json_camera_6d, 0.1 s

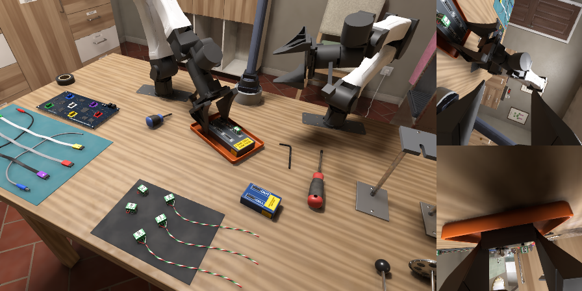R -8 -60 766, 43 90 7, 76 -40 50, 70. L 151 -197 635, -97 -4 25, -15 -71 -69, 75. Camera 481, 5 -75 -67
{"right": {"position": [-0.008, -0.060, 0.766], "rotation": [-0.482, 0.163, 0.861, 0.764, -0.402, 0.504], "gripper": 0.070}, "left": {"position": [0.151, -0.197, 0.635], "rotation": [-0.206, 0.705, -0.679, -0.155, -0.708, -0.689], "gripper": 0.075}}

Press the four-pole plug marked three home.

{"right": {"position": [-0.007, -0.060, 0.766], "rotation": [-0.483, 0.162, 0.861, 0.764, -0.402, 0.504], "gripper": 0.075}, "left": {"position": [0.151, -0.197, 0.635], "rotation": [-0.206, 0.705, -0.679, -0.155, -0.709, -0.688], "gripper": 0.075}}
